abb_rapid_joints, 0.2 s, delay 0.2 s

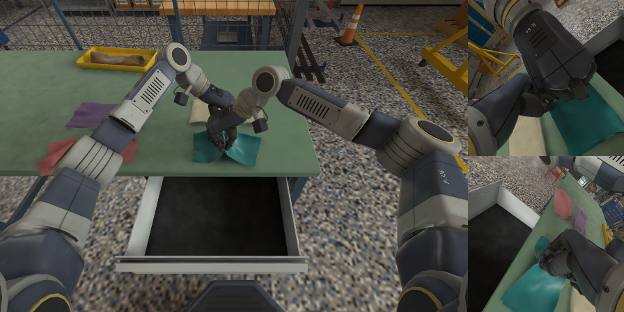R joints 20 79 -81 74 101 -66 -42, 504 34 907, 0 1 -100, 0 100 1, 1, tips 14 33 125, 21 48 125, 4 50 126, -13 47 122, -28 49 109. L joints 13 71 -53 50 85 -85 -62, 592 31 909, 0 -2 -100, 0 100 -2, 0, tips 16 -37 126, 22 -51 126, 4 -49 127, -13 -47 122, -27 -49 109. Torso joints 520. Base. Head 0 52. Camera 110 0 1374, 61 0 -79, 0 -100 0
T_ROB_R: MoveAbsJ [20.3,79.2,-81.0,74.2,101.2,-65.9,-41.8], vmax, fine, tool0;
T_ROB_R: g_MoveTo 0.6;
T_ROB_R: Set_thumb [13.7,33.5,125.1];
T_ROB_R: Set_index [20.7,48.4,124.9];
T_ROB_R: Set_middle [4.0,49.9,126.2];
T_ROB_R: Set_ring [-12.6,46.7,121.9];
T_ROB_R: Set_little [-28.0,49.0,109.2];
T_ROB_L: MoveAbsJ [13.1,71.4,-53.0,50.0,85.0,-85.3,-61.7], vmax, fine, tool0;
T_ROB_L: g_MoveTo 0.0;
T_ROB_L: Set_thumb [15.5,-36.7,125.8];
T_ROB_L: Set_index [22.2,-50.8,125.8];
T_ROB_L: Set_middle [3.9,-48.9,126.7];
T_ROB_L: Set_ring [-12.6,-47.2,122.0];
T_ROB_L: Set_little [-27.3,-49.1,109.3];
Set_torso [519.9];
Set_base [0.0,0.0,0.0];
Set_head [-0.1,52.1];

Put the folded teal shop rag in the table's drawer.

T_ROB_R: MoveAbsJ [20.2,79.9,-80.4,74.2,101.6,-66.7,-41.5], vmax, fine, tool0;
T_ROB_R: g_MoveTo 0.0;
T_ROB_R: Set_thumb [15.7,48.8,120.5];
T_ROB_R: Set_index [20.5,44.1,123.0];
T_ROB_R: Set_middle [3.9,46.0,124.0];
T_ROB_R: Set_ring [-12.6,46.5,121.9];
T_ROB_R: Set_little [-27.9,49.0,109.2];
T_ROB_L: MoveAbsJ [13.3,72.3,-53.4,50.2,85.8,-85.6,-61.1], vmax, fine, tool0;
T_ROB_L: Set_thumb [16.1,-52.2,121.0];
T_ROB_L: Set_index [20.8,-42.8,122.8];
T_ROB_L: Set_middle [4.4,-43.6,124.1];
T_ROB_L: Set_ring [-12.6,-47.9,121.9];
T_ROB_L: Set_little [-27.9,-49.4,109.3];
